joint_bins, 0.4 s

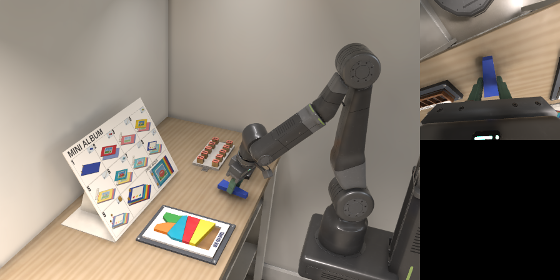R joints -20 15 118 -18 34 50, 433 25 31, 28 -9 -96, 29 96 0, 30. Torso joints 306. Base. Camera 111 1247 906, 28 -83 -48, -94 -35 5

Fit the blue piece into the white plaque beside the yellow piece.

115 107 110 155 159 55 47 128 128 128 128
